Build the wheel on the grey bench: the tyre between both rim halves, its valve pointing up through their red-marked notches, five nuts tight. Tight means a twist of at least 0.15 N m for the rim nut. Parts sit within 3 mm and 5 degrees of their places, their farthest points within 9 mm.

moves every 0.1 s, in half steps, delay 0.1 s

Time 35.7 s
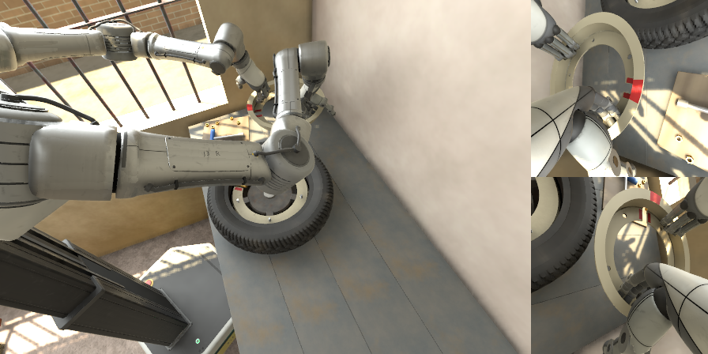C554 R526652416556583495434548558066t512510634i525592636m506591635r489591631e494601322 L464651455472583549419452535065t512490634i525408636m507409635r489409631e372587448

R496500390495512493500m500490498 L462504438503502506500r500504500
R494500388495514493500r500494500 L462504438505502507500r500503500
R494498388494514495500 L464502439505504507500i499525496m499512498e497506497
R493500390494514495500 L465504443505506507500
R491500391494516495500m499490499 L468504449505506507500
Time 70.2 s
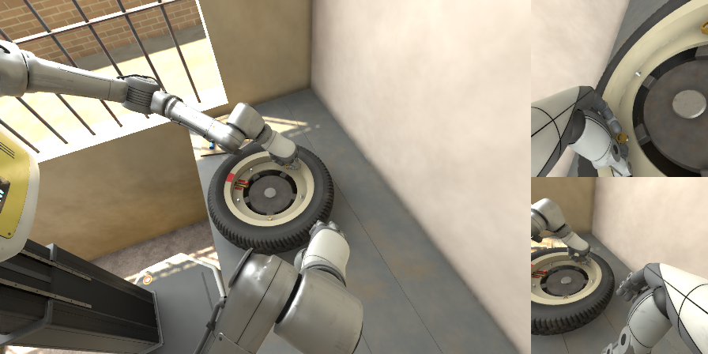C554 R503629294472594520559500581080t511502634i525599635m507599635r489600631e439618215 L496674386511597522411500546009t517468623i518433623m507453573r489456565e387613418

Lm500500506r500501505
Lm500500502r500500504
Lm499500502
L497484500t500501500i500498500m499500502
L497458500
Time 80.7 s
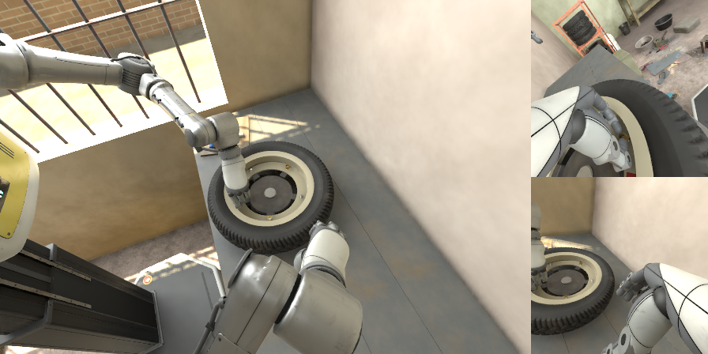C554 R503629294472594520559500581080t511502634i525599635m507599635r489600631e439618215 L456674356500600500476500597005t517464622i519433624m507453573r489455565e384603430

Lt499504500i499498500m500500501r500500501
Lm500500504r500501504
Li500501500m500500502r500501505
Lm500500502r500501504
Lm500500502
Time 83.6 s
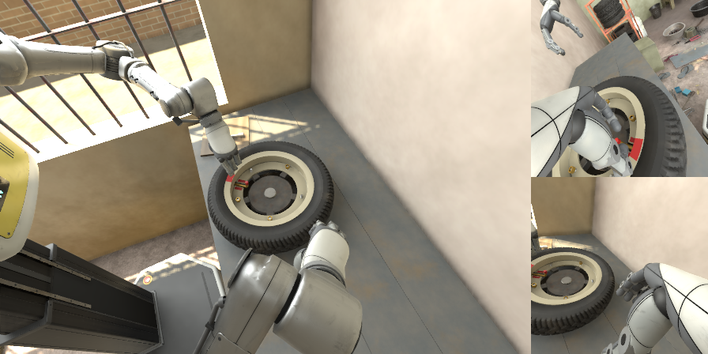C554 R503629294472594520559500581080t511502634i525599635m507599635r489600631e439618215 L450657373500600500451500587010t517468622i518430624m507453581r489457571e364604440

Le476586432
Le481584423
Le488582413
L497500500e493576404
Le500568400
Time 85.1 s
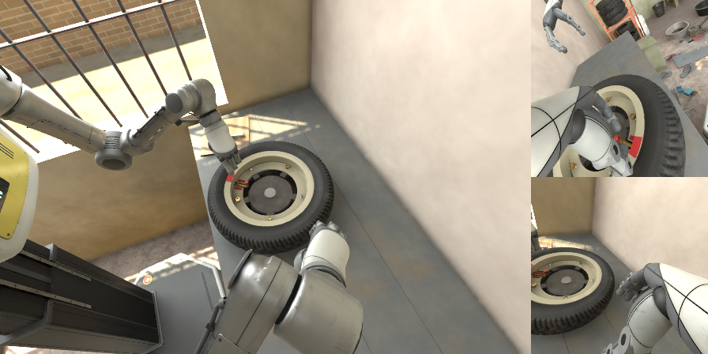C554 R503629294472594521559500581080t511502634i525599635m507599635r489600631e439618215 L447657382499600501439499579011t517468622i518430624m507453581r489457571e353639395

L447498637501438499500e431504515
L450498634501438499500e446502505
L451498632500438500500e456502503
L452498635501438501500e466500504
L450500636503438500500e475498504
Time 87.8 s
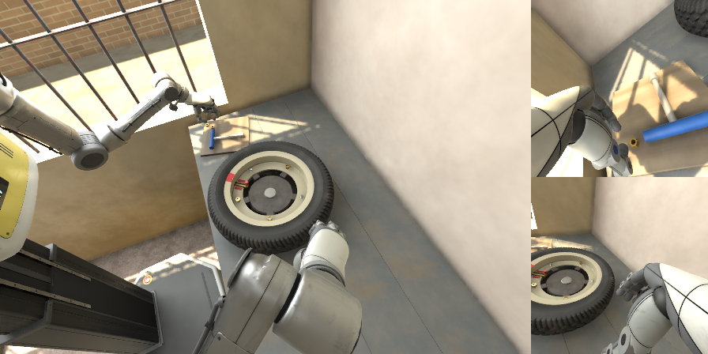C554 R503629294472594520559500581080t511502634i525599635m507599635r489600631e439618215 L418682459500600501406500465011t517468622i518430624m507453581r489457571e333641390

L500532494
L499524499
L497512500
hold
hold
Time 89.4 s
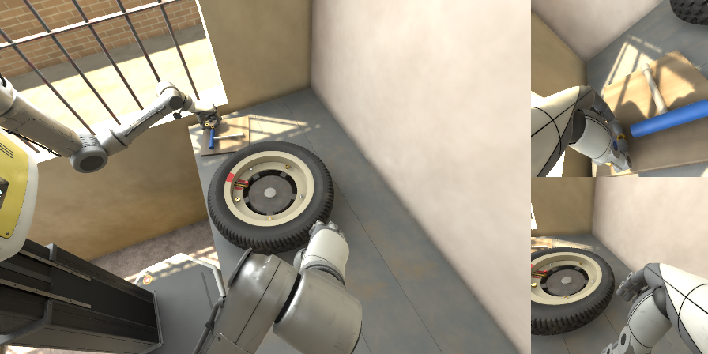C554 R503629294472594520559500581080t511502634i525599635m507599635r489600631e439618215 L418688458500600501406500465001t518462622i519437624m507453577r489457568e333642389

Lm500500497r500500497
hold
L499498499m500500497r500499497
L499488499
L499478499t500495499m500500497r500499498
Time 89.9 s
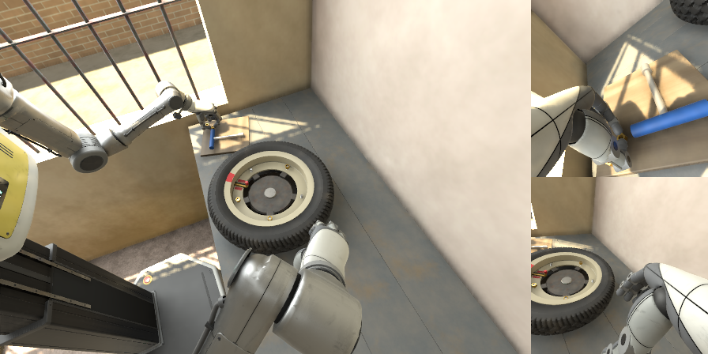C554 R503629294472594520559500581080t511502634i525599635m507599635r489600631e439618215 L418687458500600501406500465000t518461622i519438624m507453572r489456563e333642389

L501464496500498500500e511502497
L505450488500494500500t500495498m500499498r500499499
L513430480499492499500e506500505
L517412472500490500500e501496517
L521406465500486500500e517498508
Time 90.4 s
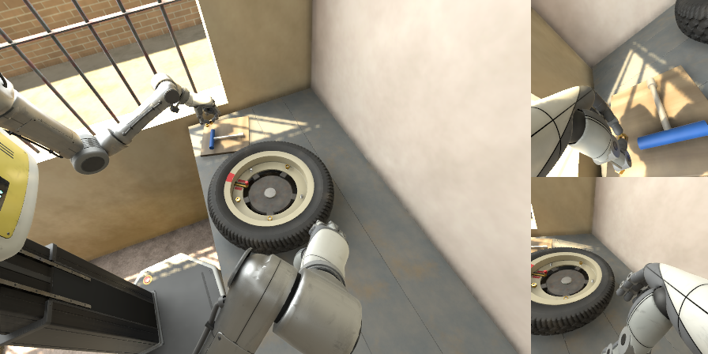C554 R503629294472594520559500581080t511502634i525599635m507599635r489600631e439618215 L420674455500600501408501461000t518461622i519438624m507452570r489455562e334642389

L529410456499484501500e537500499
L553436434499482501500e533498503
L574466414500480500500e531498504
L585486402500478500500e534496507
L591496396499478499500e547496505
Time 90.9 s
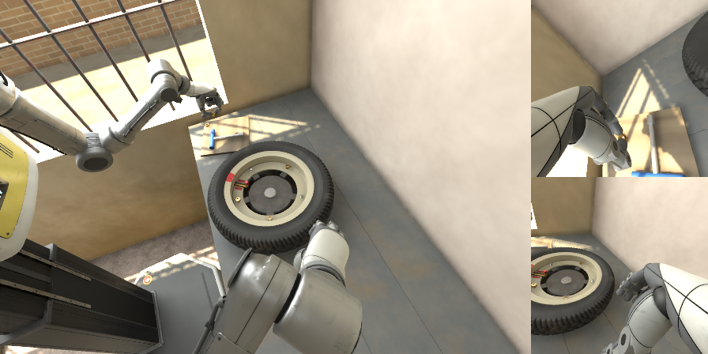C554 R503629294472594520559500581080t511502634i525599635m507599635r489600631e439618215 L434657437500600501416500446000t518461622i519438624m507452570r489455562e342642389

L589500395499478499500e557492512
L588500396499478499500e568488511
L588498399499478499500e580480514
L589500397499478499500e590472520
L589500397499478499500e600464521
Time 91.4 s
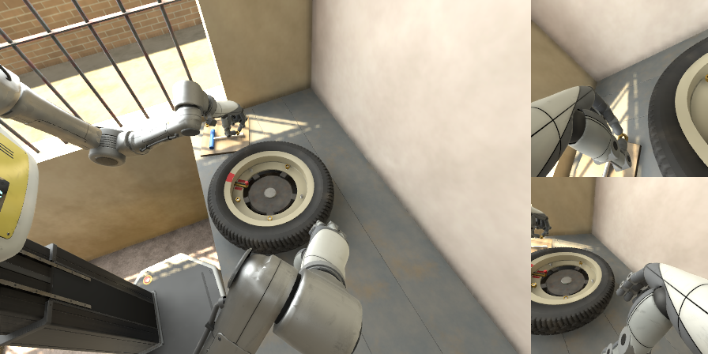C554 R503629294473594520559500581080t511502634i525599635m507599635r489600631e439618215 L459657409500600501430501429000t518461622i519438624m507452570r489455562e362637393

L588498399499478499500e609460508
L588498399499478499500e612462470
L585498399499478499500e608466431
L588496396499478499500e604462408
L586496395499480499500e604446417
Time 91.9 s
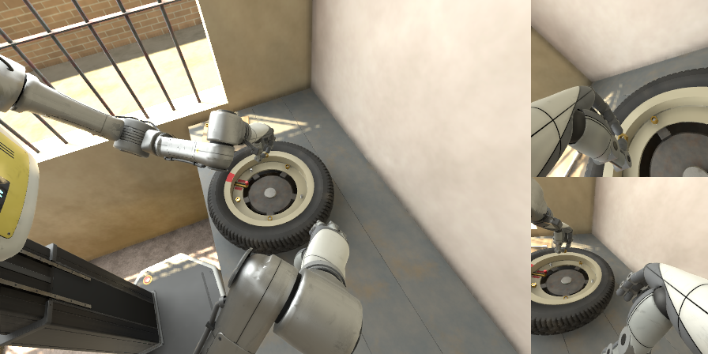C554 R503629294473594520559500581080t511502634i525599635m507599635r489600631e439618215 L484658380500600501447501415000t518461622i519438624m507452570r489455562e391627381

L585498396499480499500e609424438
L580504405499480499500e607410449
L557526435499484499500e578426460
L531546466497492497500e544454473
L511550488e521476489
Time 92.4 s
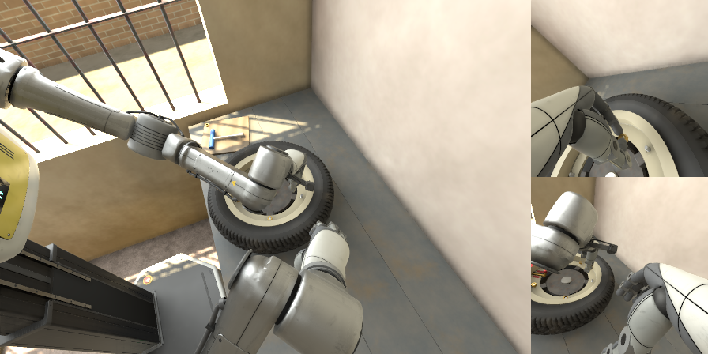C554 R503629294472594520559500581080t511502634i525599635m507599635r489600631e439618215 L505662357499600502462502407000t518461622i519438624m507452570r489455562e413609367

L499542499e513488498
L494526503497500500500e506494500
hold
hold
hold
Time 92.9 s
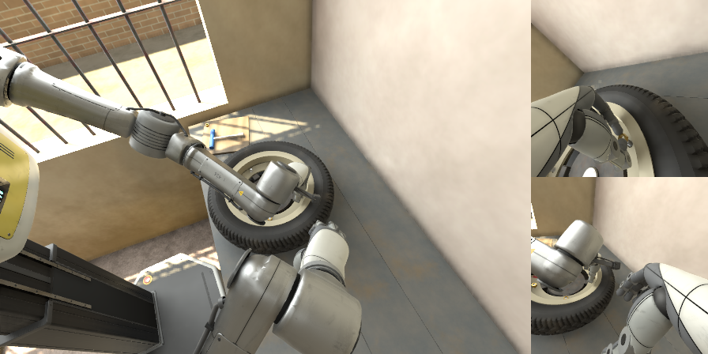C554 R503629294472594520559500581080t511502634i525599635m507599635r489600631e439618215 L505670356500600501463500407000t518461622i519438624m507452570r489455562e415608368

hold
hold
L494498503
hold
hold
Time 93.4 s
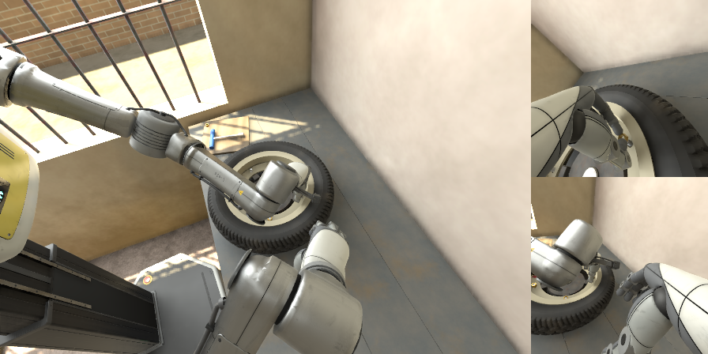C554 R503629294472594520559500581080t511502634i525599635m507599635r489600631e439618215 L505670356500600500463500407000t518461622i519438624m507452570r489455562e414608368

hold
L496504502
L496510504e504492498
L497512503e507490501
L497510503e507490498
L496510502e506492497
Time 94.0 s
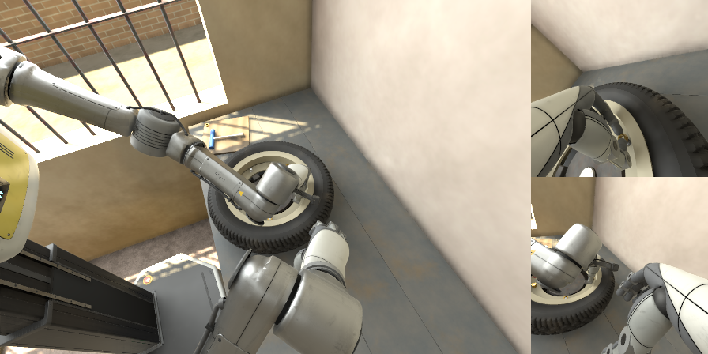C554 R503629294472594520559500581080t511502634i525599635m507599635r489600631e439618215 L505672356500600501462500407000t518461622i519438624m507452570r489455562e415607369

L496514502t500496499i500503499e507492495
Lt500499500i500501500
Lt500501500i500499501
Li500498501
Lt500501500i500498500
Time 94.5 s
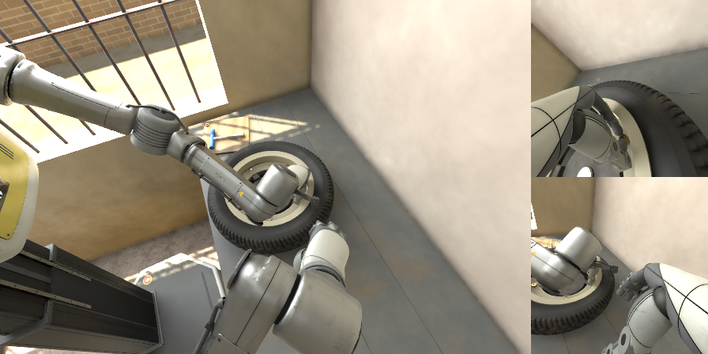C554 R503629294472594520559500581080t511502634i525599635m507599635r489600631e439618215 L505674357500600500463500407002t518463622i519437624m507452570r489455562e415607369

Lt500501500i500498500
Lt500503500i500497500
Li499496500
hold
hold
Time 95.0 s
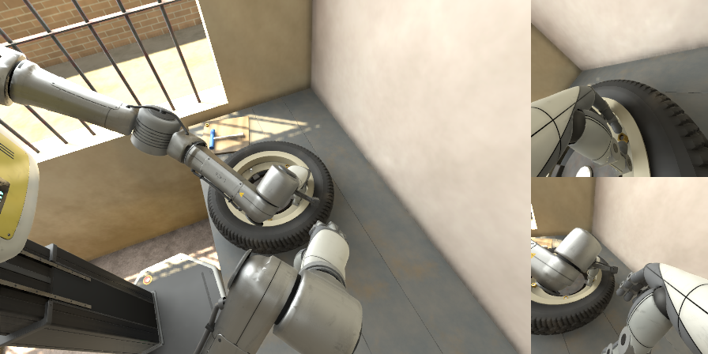C554 R503629294472594520559500581080t511502634i525599635m507599635r489600631e439618215 L505674356500600500463500407006t517465622i518433623m507452570r489455562e415607369

Lt500499500
Li500499500
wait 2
L497472500t500503500i500496500m500501503r500501503e511484515
L497444503m500500506r500501505e519470542
L491424510i500498500m500500507r500501506e518464557
L477418522501502501500i500501500m500500506r500501505e507476563
L447442554502506504500m500500504r500501504e478500589
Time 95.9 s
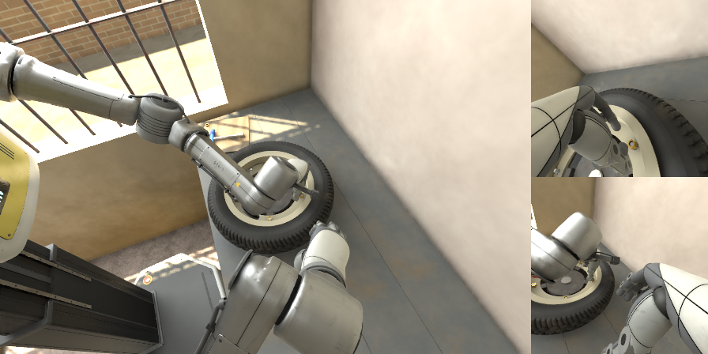C554 R503629294472594520559500581080t511502634i525599635m507599635r489600631e439618215 L504662358500600501462501407010t517467622i518429623m507453576r489456568e418602382

L419474588502510507500m500500503e449520614
L404492607503510508500e431522622
L401498610503510508500e425516616
L402500609503512508500e418506609
L402500606503512508500e412498604
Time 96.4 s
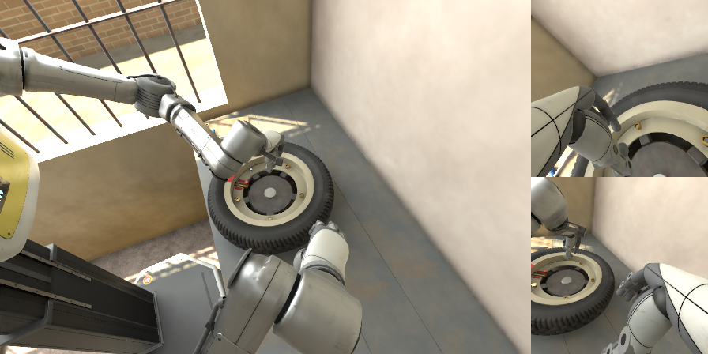C554 R503629294472594520559500581080t511502634i525599635m507599635r489600631e439618215 L482657382496600504454501411010t517468622i518430623m507453580r489457571e398606414

L401498607505510510500e409490598
L402498606505510510500e407482591
L412498596503510508500e411478579
L424500582502508507500e423476563
L444500557503506506500e444480543
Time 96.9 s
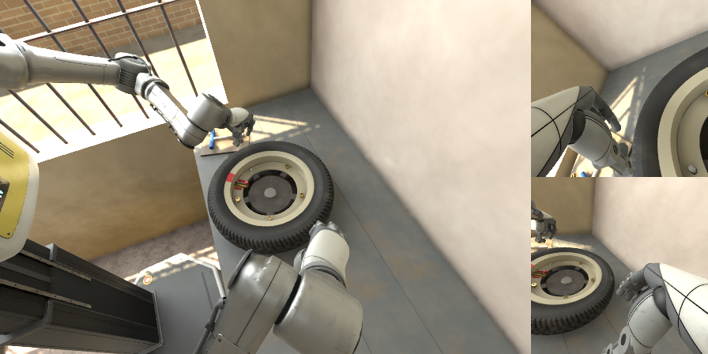C554 R503629294472594520559500581080t511502634i525599635m507599635r489600631e439618215 L456656411489599508444500417010t517468622i518430623m507453580r489457571e374602437

L465498535503504503500e466484525
L482500516
hold
hold
hold
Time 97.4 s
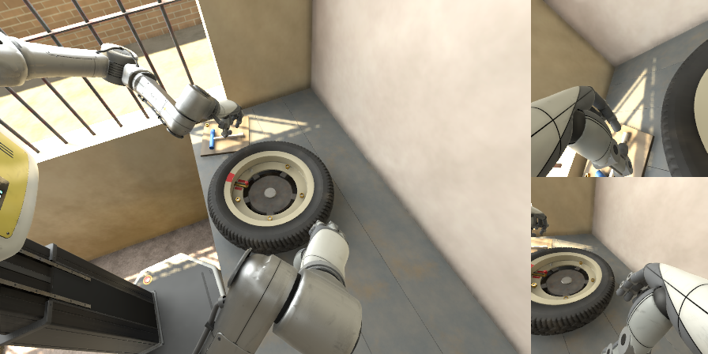C554 R503629294472594520559500581080t511502634i525599635m507599635r489600631e439618215 L451657416488599509443501418010t517468622i518430623m507453580r489457571e369600441

hold
hold
hold
L499498499
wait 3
L499498499e495522487
Le482558464
Le472582442
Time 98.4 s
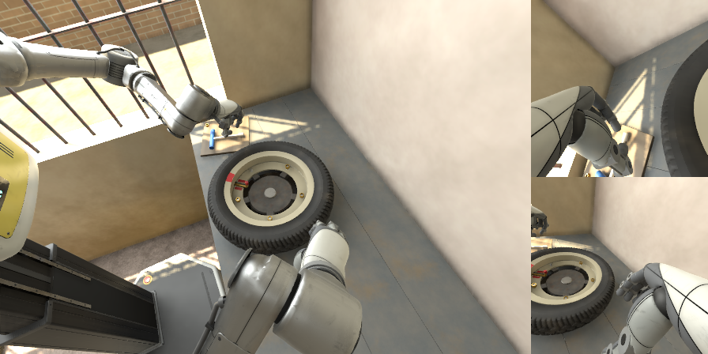C554 R503629294472594520559500581080t511502634i525599635m507599635r489600631e439618215 L451656416488599509443500418010t517468622i518430623m507453580r489457571e367606437

L497500500e473588429
Le477584419
Le482580413
Le488572407
Le495564400
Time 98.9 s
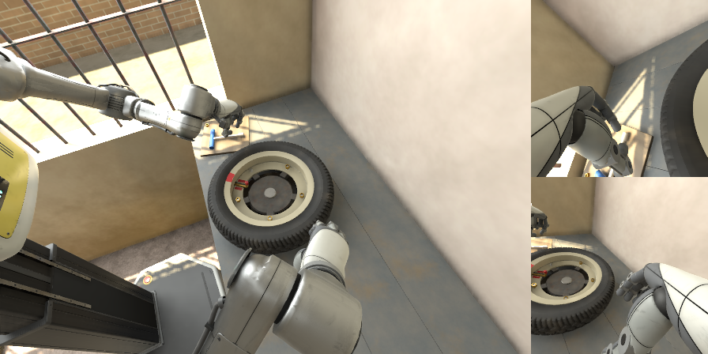C554 R503629294472594520559500581080t511502634i525599635m507599635r489600631e439618215 L451656416488599508443500418010t517468622i518430623m507453580r489457571e360627415

L497500500e500556394
Le507548389
L497500500e512538386
L497500500e515524407
L497500500501500501500e509510452
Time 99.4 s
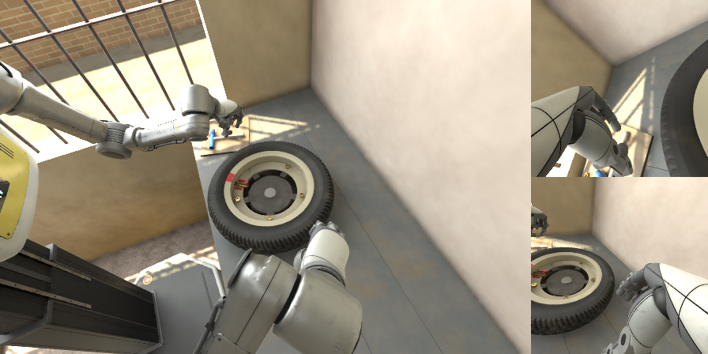C554 R503629294472594520559500581080t511502634i525599635m507599635r489600631e439618215 L451656416488599508443500418010t517468622i518430623m507453580r489457571e361639387

hold
hold
hold
L455502546501504501500e458500543
L414502590504510504500e415498571
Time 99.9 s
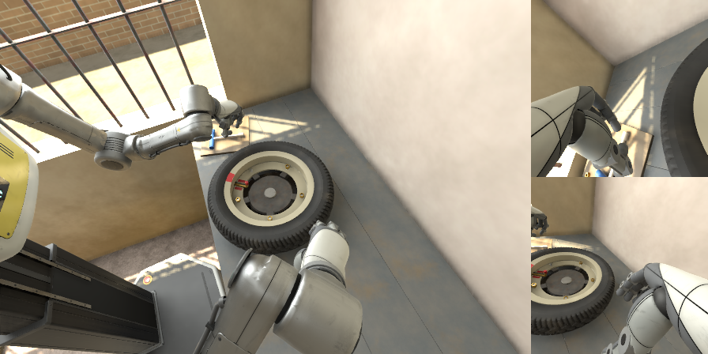C554 R503629294472594520559500581080t511502634i525599635m507599635r489600631e439618215 L451657417487599509442500418010t517468622i518430623m507453580r489457571e358639389

L400500609504512504500e402494570
L400500609504512504500e406488560
L404502604503512506500e407482556
L409506598505510507500e410476550
L423528584504508504500
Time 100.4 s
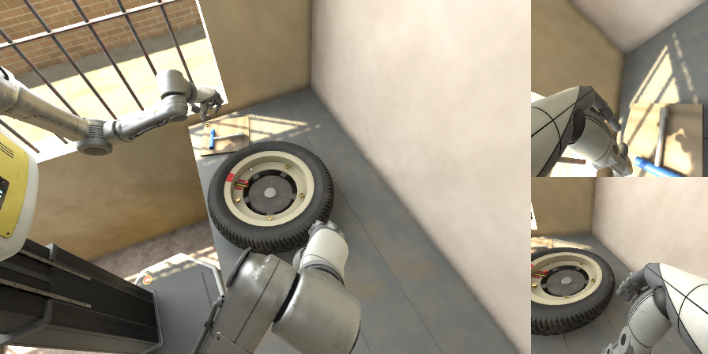C554 R503629294473594520559500581080t511502634i525599635m507599635r489600631e439618215 L424658446484598514434500425010t517468622i518430623m507453580r489457571e331636406

L442552566504508501500
L458570548503506500500
L472574534500504500500
L481562523500504500500
L488546516
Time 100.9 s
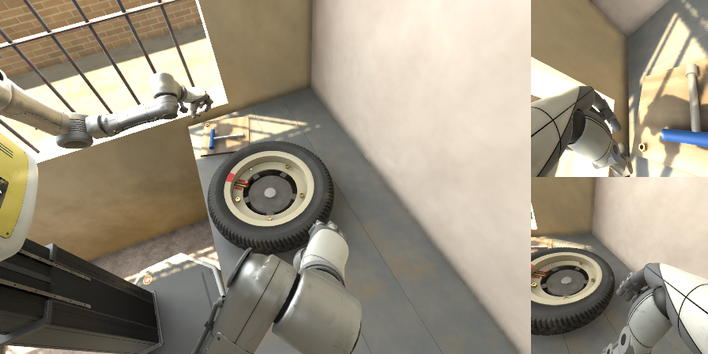C554 R503629294472594520559500581080t511502634i525599635m507599635r489600631e439618215 L411675462483597517429500430010t517468622i518430623m507453580r489457571e319633407

L492526506
L496506502
L499498499
hold
hold
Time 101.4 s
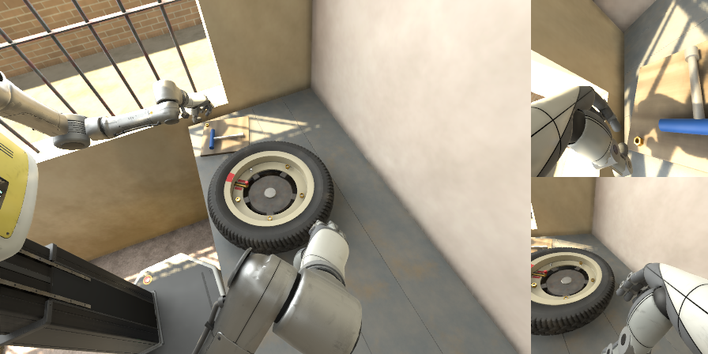C554 R503629294472594520559500581080t511502634i525599635m507599635r489600631e439618215 L410678463483597517429500430010t517468622i518430623m507453580r489457571e318634406

hold
L500498500
L501498499
hold
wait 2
L497508500491518492500
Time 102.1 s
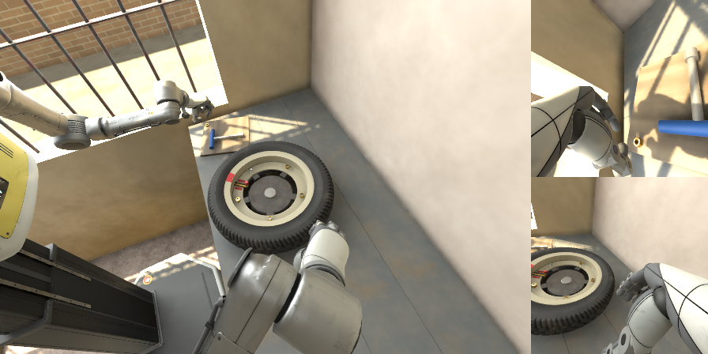C554 R503629294472594520559500581080t511502634i525599635m507599635r489600631e439618215 L411678463483597517429500430010t517468622i518430623m507453580r489457571e319634406

L496520502482536484500
L494528503475544483500
L494534503472546483500
L497532503480530487500
L496526502t500499500i500501500
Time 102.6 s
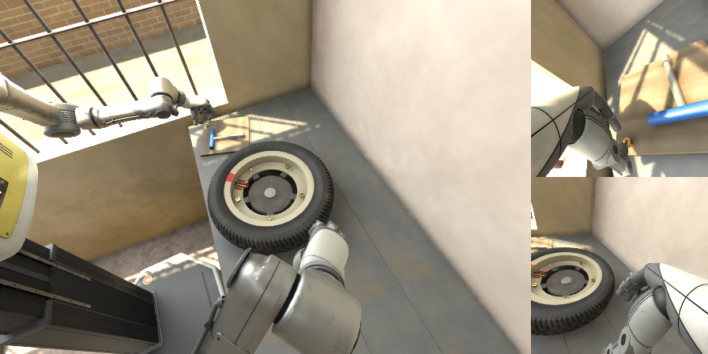C554 R502629294473594520559500581080t511502634i525599635m507599635r489600631e439618215 L411685463498600502410500457010t517468622i518430623m507453580r489457571e309624418

L499514499t500496500i500504500
L497504497i500504500
Lt500496500i500505500
Lt501496500i501505500
Lt501496500i501505500
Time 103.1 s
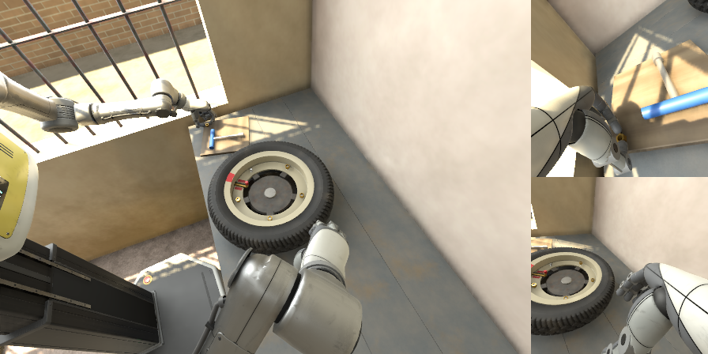C554 R503629294473594520559500581080t511502634i525599635m507599635r489600631e439618215 L411688462500600500409500458003t517463622i519436624m507453580r489457571e309624417

Lt500501500i500501500
Lt500498499i500503498m500500499r500500499
Lt500496498i500504497m500500496r500500497
Lt500495499
Lt500495499m500500497r500500497
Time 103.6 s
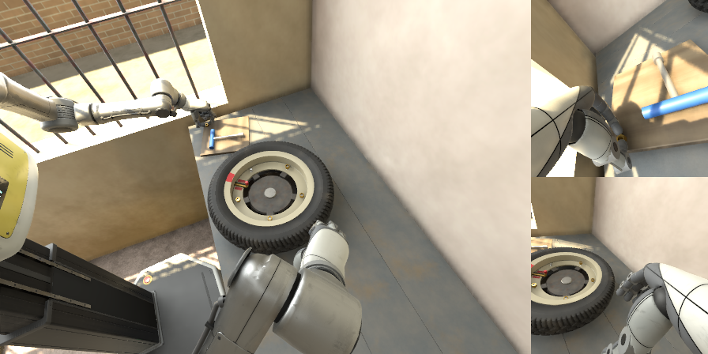C554 R503629294472594520559500581080t511502634i525599635m507599635r489600631e439618215 L411688463500600500409500458001t518462622i519438623m507453577r489457568e309624418

Li500503500m500500497r500500497
Lt500497499i500502500m500500497r500500497
L499498499t500498499i500501500m500500497r500499498
L499488499
L500476497r500499500
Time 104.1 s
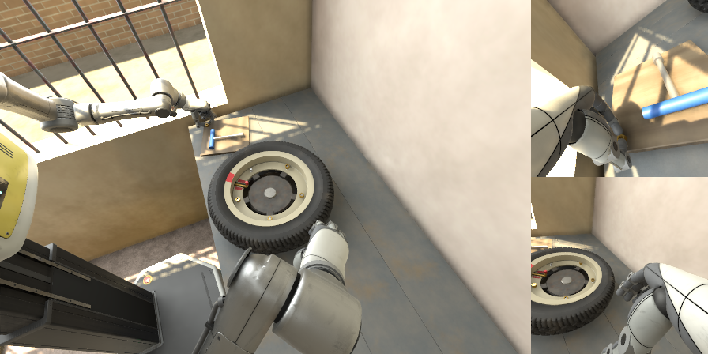C554 R503629294472594520559500581080t511502634i525599635m507599635r489600631e439618215 L411688462500600500409500458000t518462622i519437623m507453573r489456565e308624418

L503462494i500502500m500500501
L507446487t500499500
L513424480500496500500i500502499
L519408471500494500500t500498500
L525402461500494500500
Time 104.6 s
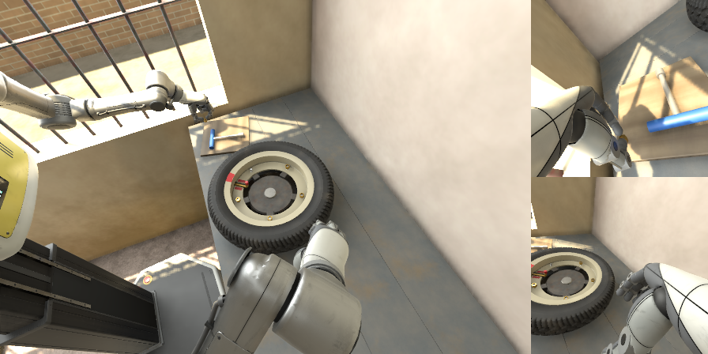C554 R503629294472594520559500581080t511502634i525599635m507599635r489600631e439618215 L413673459500600500410500456000t518461622i519438623m507453573r489456565e307622420

L533408449500494500500t500497499i500503499e527500514
L551438424500490500500t500497499m500500499e554522495
L571470400500488500500t500496499i501504499r500499499
L580490386499486501500i501505498m500499498r500499498
L582496382499486501500t500495499m500499498
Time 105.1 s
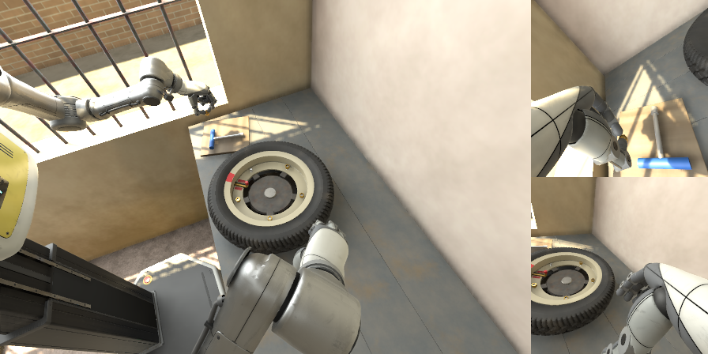C554 R503629294473594520559500581080t511502634i525599635m507599635r489600631e439618215 L429657436500600500415500447000t518461622i519438624m507452572r489455564e323630415

L580498381500486500500r500500498
L579498382500486500500m500500499
L579498382499486499500
L579500382499486499500e601518429
L579500385500488500500e599508434
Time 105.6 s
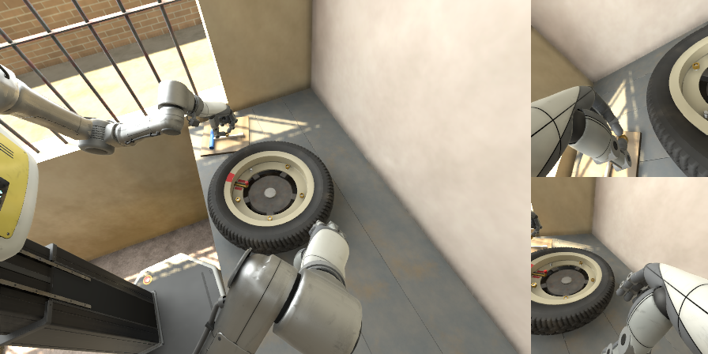C554 R503629294473594520559500581080t511502634i525599635m507599635r489600631e439618215 L452657404500600500423500436000t518461623i519438624m507452570r489455562e350639396

L573504391500488500500e593492461
L553524419500490500500e564484502
L529548456e530488512
L509556487499498499500e503498503
L499548499
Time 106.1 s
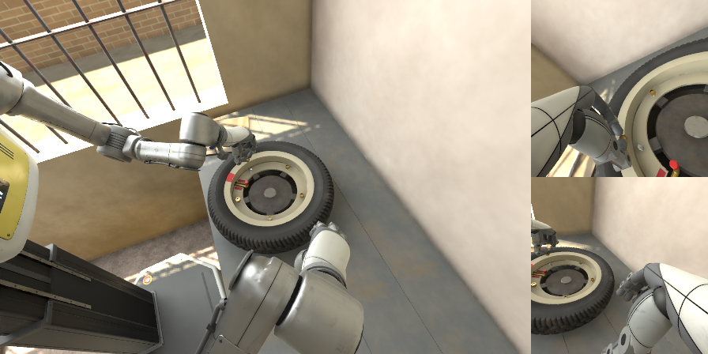C554 R503629294472594520559500581080t511502634i525599635m507599635r489600631e439618215 L465664385500600501428501430000t518461623i519438624m507452570r489455562e364637391

L496526502
L497508500i501504498
Lt500497499i500503499m500500501r500500501
Lm500500502r500500502
hold
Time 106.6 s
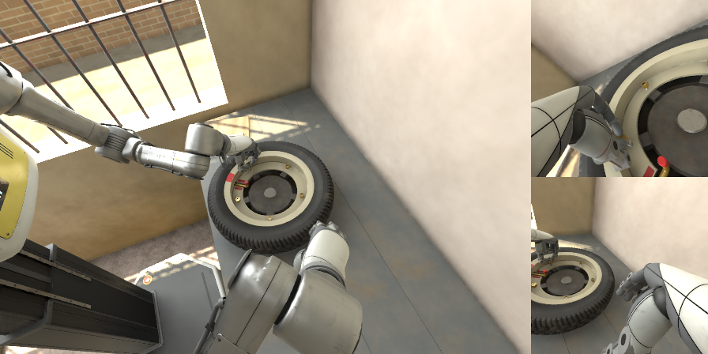C554 R503629294472594520559500581080t511502634i525599635m507599635r489600631e439618215 L465669385500600501428501430000t518461623i519438624m507452571r489455563e363638391

Lm500501502r500500502
L494498503
L494498503
hold
hold
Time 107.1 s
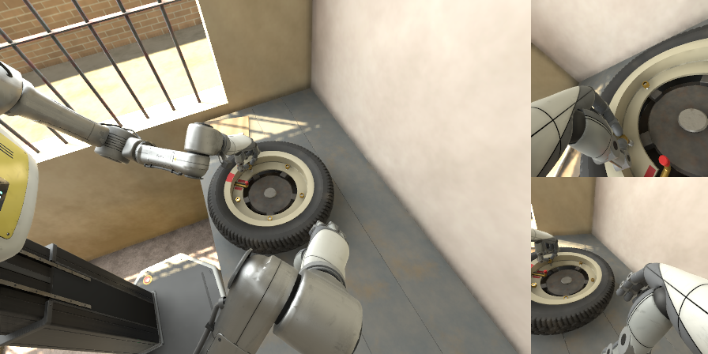C554 R503629294472594520559500581080t511502634i525599635m507599635r489600631e439618215 L464669386500600500428501430000t518461623i519438624m507453573r489455565e362638391

L499506501
L499514501
L499514501
L499512501
L496512502
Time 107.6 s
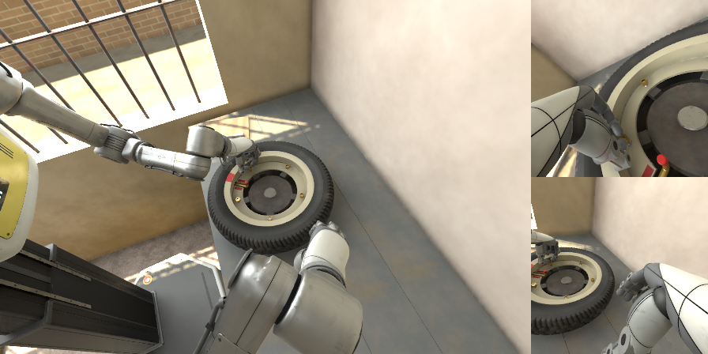C554 R503629294472594520559500581080t511502634i525599635m507599635r489600631e439618215 L465673386500600500428501430000t518461623i519439624m507453573r489455565e362638391

L496510502
L496506502t500499500i500501500
Lt500501500i500499500
hold
Lt500502500i500498500
hold
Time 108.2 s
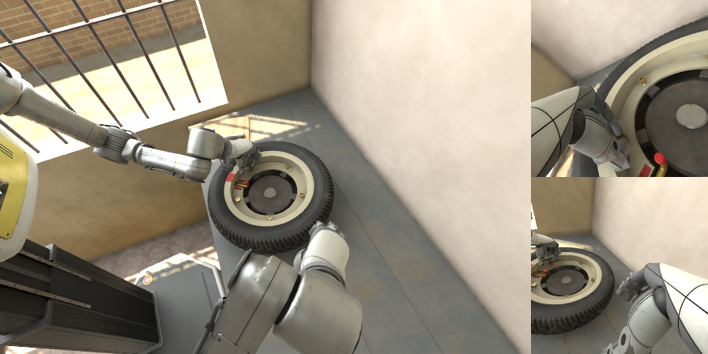C554 R503629294472594520559500581080t511502634i525599635m507599635r489600631e439618215 L465673386501600501428501430000t518462623i519438623m507453573r489455565e361638391

Lt499503500i499496501
Lt499504500i498493501m500500502r500501502
Lm500500504r500501504
Li499494501m499500505r500501505
Li499494501m499501503
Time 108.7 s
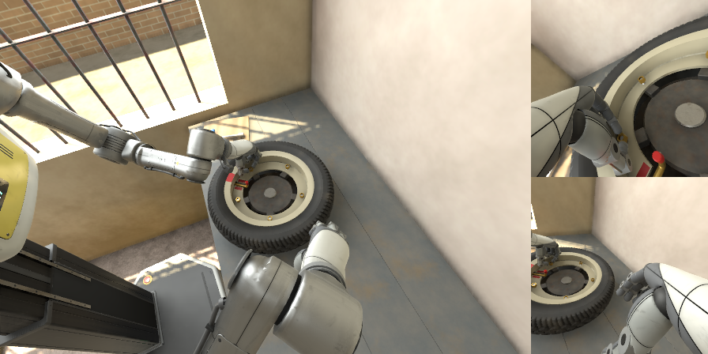C554 R503629294472594520559500581080t511502634i525599635m507599635r489600631e439618215 L464674385500600501428501431006t517466623i518434623m507453576r489456568e361638391

Lm500500502
Lm500499502r500500501
Lm500499502
hold
L497494506t500501499i499495500
L497472506t499504499i498492500
L498446509i498491500
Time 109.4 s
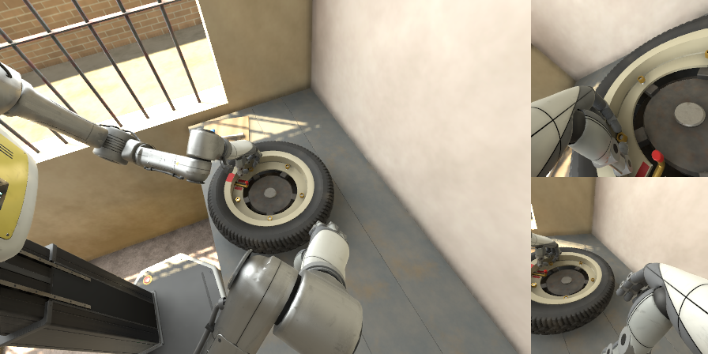C554 R503629294472594520559500581080t511502634i525599635m507599635r489600631e439618215 L464672385500600501428501431011t517468622i518429623m507453580r489456571e362638391

L492426514500494500500e519492512
L483420525500488500500i500502500e519492512
L464444562500468500500i501505500e500496511
L443476600500450500500e482502511
L431492622500442500500i500502500e474504511
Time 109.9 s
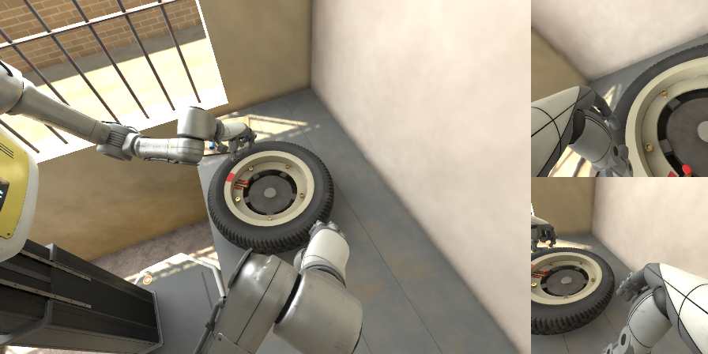C554 R503629294472594520559500581080t511502634i525599635m507599635r489600631e439618215 L459657396501600500441501419014t516470622i518427624m507453580r489456571e361637394

L427498626500438500500e476502511
L429502625500438500500e482500513
L432510617501442501500e488498513
L443532600501454501500e485498511
L455554575501468501500e480500506
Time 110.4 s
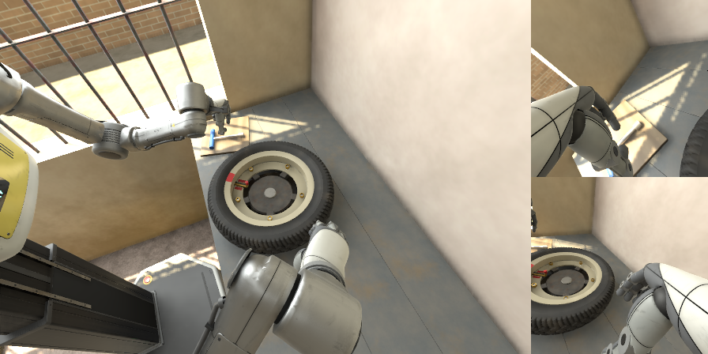C554 R503629294472594520559500581080t511502634i525599635m507599635r489600631e439618215 L441659428501600499491500400014t516470622i518428624m507453580r489456571e355638397

L467570554501478501500e479504502
L475574539501486501500
L481562526503492500500
L487544518501496499500
L492522509501498499500
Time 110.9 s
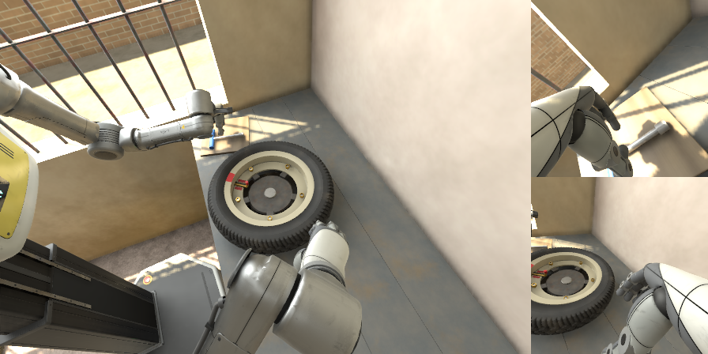C554 R503629294472594520559500581080t511502634i525599635m507599635r489600631e439618215 L434676440500600500506500400014t516470622i518428624m507453580r489456571e350639396

hold
hold
L497498500500500500500
Ri500501500
Rt499495500i500508498m500503499r500501500
Rt497481497i500522492m500515496r500509498
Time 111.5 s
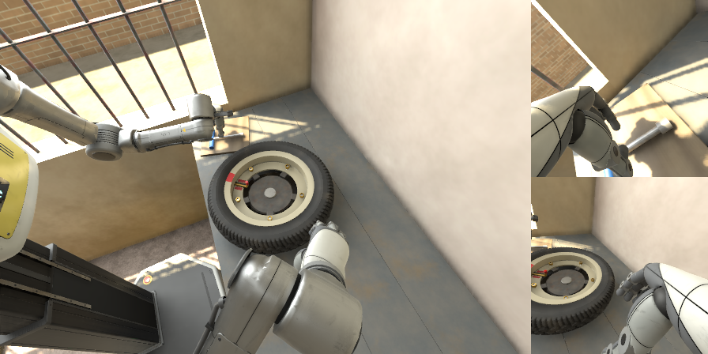C554 R503629294472594520559500581088t510499634i525604634m507601635r489601631e439618215 L434678440500600500507500400014t516470622i518428624m507453580r489456571e349639396

Rt496468488i500531485m500529488r500524492
Rt496468483i500529483m500534482r500533484
Rt498479484i500520485m500527482r500529483
Rt499490491i500512491
Rm500506495r500510492
